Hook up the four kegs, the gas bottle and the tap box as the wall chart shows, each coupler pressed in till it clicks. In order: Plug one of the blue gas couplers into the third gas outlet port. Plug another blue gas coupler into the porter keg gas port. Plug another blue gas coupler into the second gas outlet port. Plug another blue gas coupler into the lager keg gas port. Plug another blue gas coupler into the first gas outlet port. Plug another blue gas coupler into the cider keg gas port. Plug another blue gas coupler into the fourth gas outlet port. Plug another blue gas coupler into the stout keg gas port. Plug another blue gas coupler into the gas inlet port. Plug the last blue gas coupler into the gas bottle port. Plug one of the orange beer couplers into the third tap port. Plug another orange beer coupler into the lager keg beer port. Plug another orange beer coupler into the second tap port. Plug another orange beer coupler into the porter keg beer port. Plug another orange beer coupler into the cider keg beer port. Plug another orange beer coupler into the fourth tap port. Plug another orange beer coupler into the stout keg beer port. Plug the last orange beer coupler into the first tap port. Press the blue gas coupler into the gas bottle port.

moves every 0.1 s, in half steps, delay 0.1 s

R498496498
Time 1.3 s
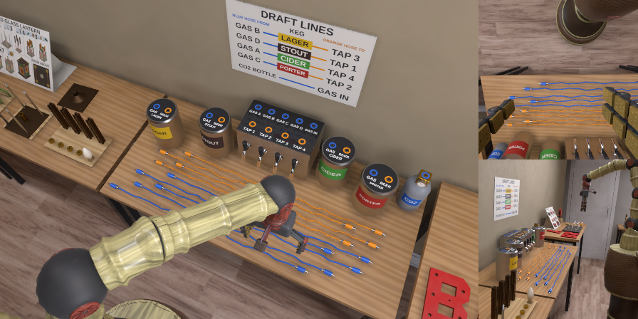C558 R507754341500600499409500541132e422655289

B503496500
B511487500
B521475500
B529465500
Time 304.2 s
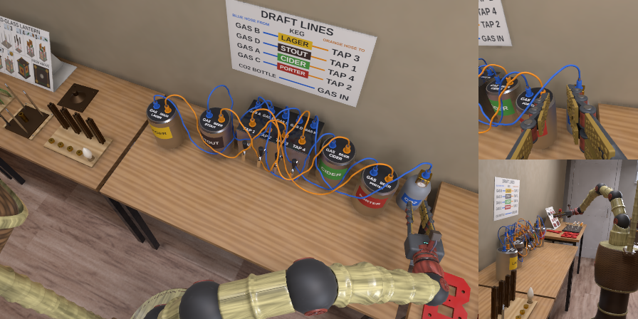C558 R622786377522526594597500478028e522706300

R567562603511520494500
R557542612
R545524609
R533508590
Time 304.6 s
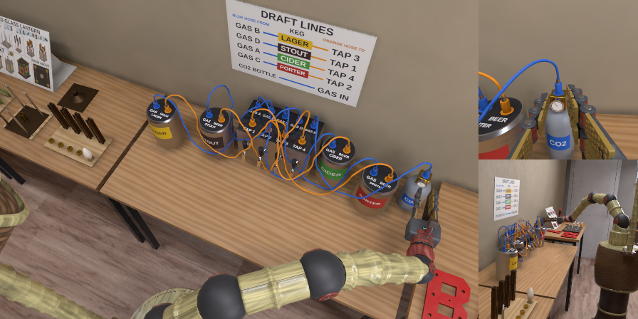C558 R638800397535516592594499465028e531726312

R521500570
R508496538
hold
hold
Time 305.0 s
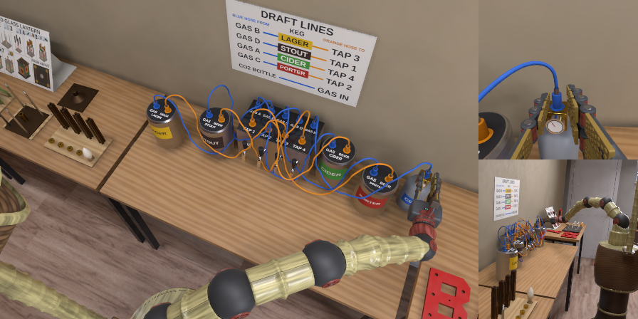C558 R644802412536516592593499464028e533735320

hold
hold
hold
R495496503
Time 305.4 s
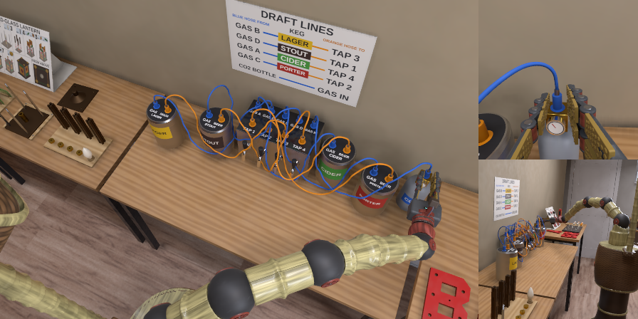C558 R643802412537516592593499463028e533735320

R495496505
hold
R496496501
hold
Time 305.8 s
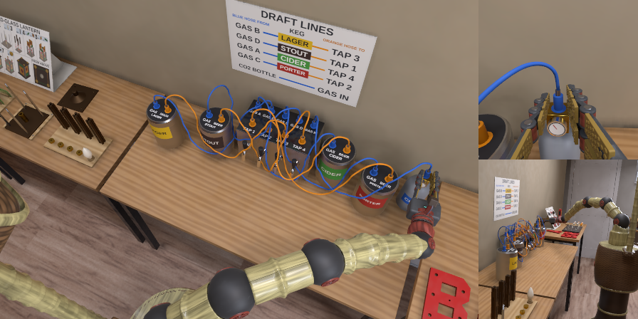C558 R643802413537516592593499463028e533735321

hold
R498494508
R501494515502500500500
R503496517
R502496513
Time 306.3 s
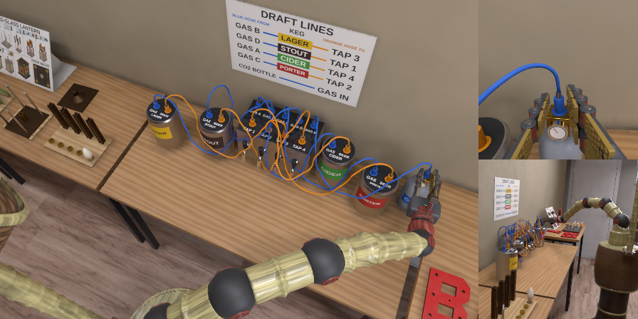C558 R644802415536515592593499463028e533736321

R501492506
hold
hold
R496496497500502500472
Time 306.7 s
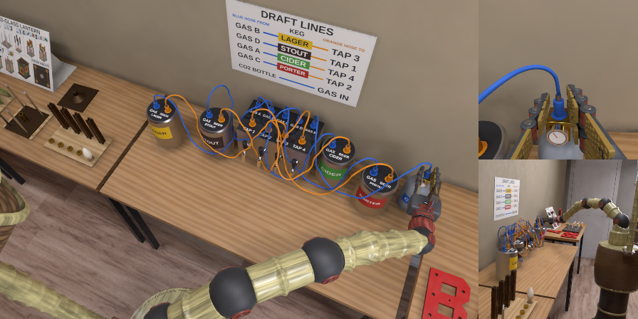C558 R645802416537515592593499463028e534738322

hold
hold
hold
hold
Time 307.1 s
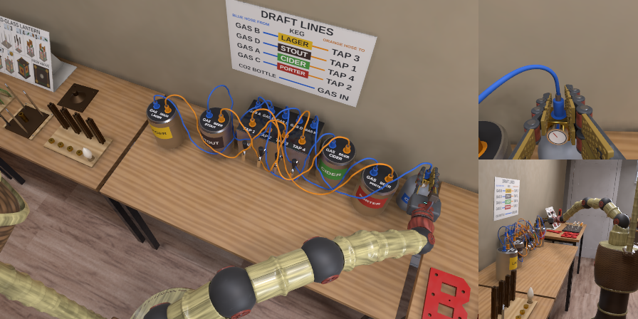C558 R645802416537515591593499462017e533737322

hold
hold
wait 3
R495494495
hold
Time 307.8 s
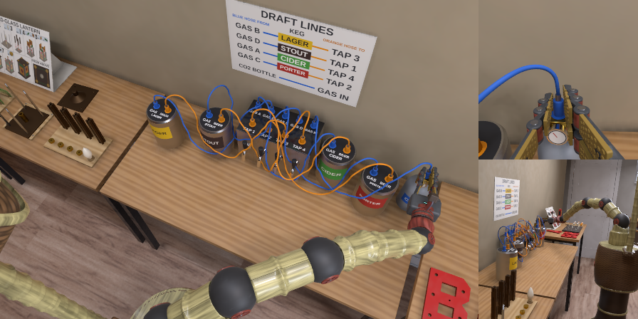C558 R645802416537515591593499462017e533737323

hold
R493500494
R493508494498500500500
R493516494496500501500
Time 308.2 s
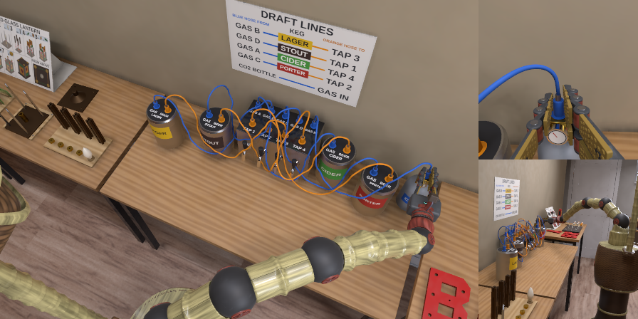C558 R645802416537515592593499462016e533737322

R491524494
R491530492495500505500
R489534492
R491536492493500507500
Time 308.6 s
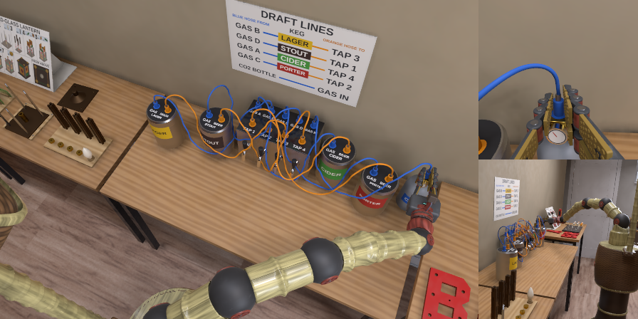C558 R645803416537514592593498462016e534739323

R491532494
R491522494495500505500
R493512494497500504500
R493504496499500504500
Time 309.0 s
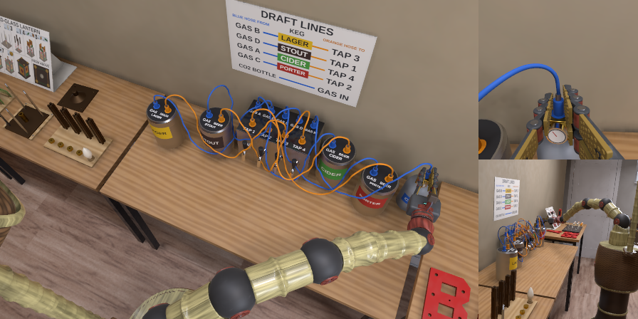C558 R645803416537515592593498462016e534739323

R495498497500500502500
R495496497
hold
hold
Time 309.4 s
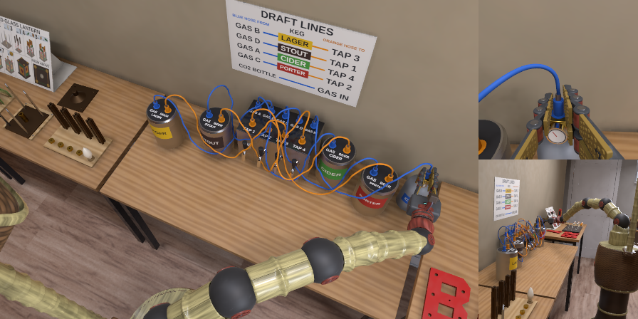C558 R645803416537515592593499463016e534738322

R495496497500500500512
hold
hold
hold
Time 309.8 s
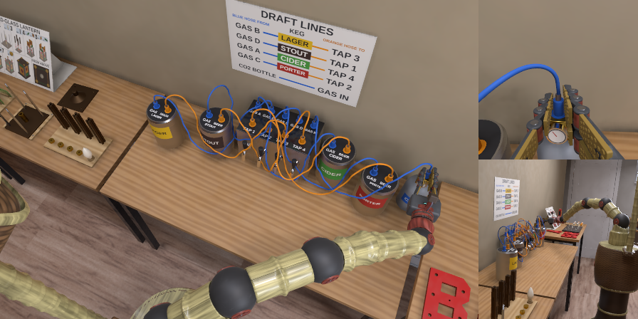C558 R645803416537515592593498462017e533738322

R495494497
hold
hold
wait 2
R485488472498500502518
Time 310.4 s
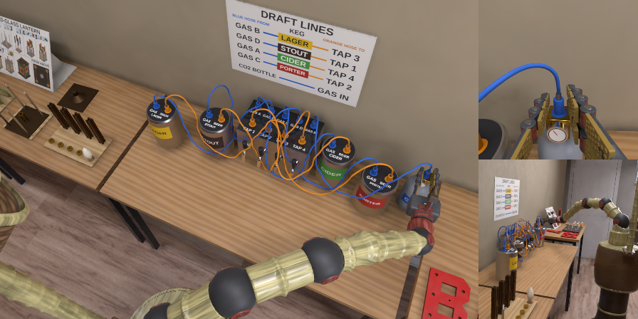C558 R644803416537515592593499463029e533737322

R475478444493500503500
R464458415489500504500
R457446401484498507500
R456432395480498510500
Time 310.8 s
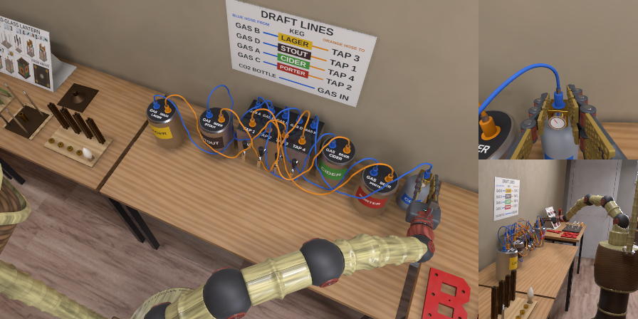C558 R640800406537520591593499462029e530727317

R456426395477498512500
R455418399476498509500
R454414403478498510500
R458406408480498510500
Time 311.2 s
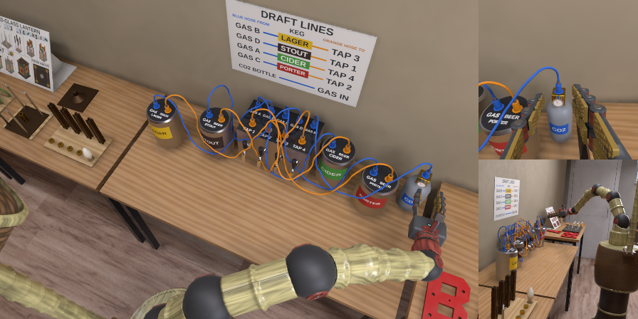C558 R631785384535535587593500462047e520703306

R457406410480498510500
R460406416484498507500
R462412425489498506500
R469428441
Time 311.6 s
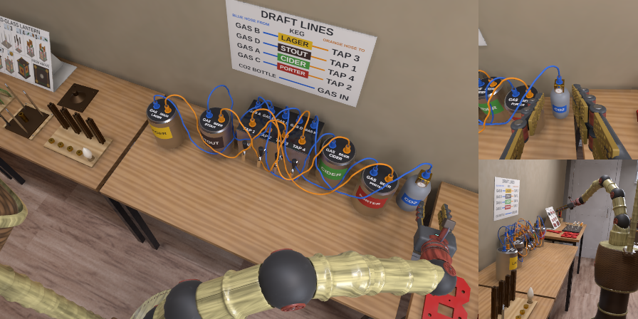C558 R622765364533548581593500462047e505682295

R478446457495498503500
R488470477
hold
hold
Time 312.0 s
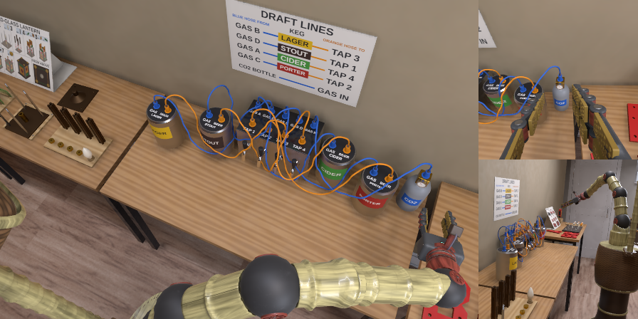C558 R618756356532551580593501463047e501678293

hold
hold
hold
hold
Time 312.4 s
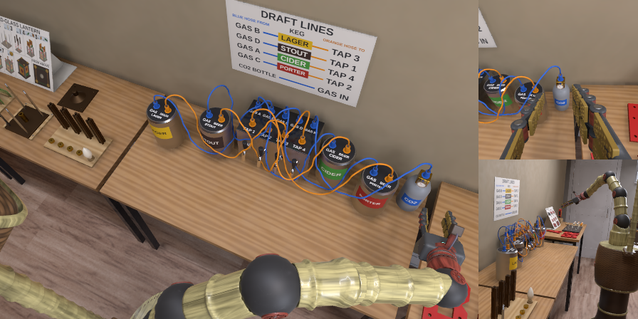C558 R618756356531551580593501463047e501678293

hold
hold
hold
hold
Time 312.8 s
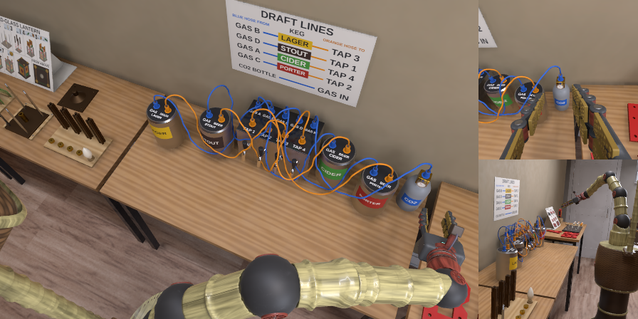C558 R618756356531551580593501463047e501678293

hold
hold
hold
hold
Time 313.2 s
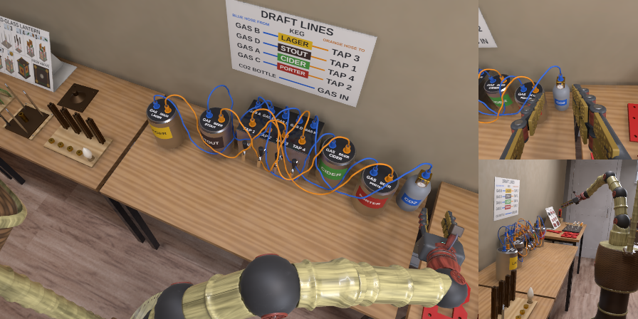C558 R618756356531551580593501463047e501678293

done
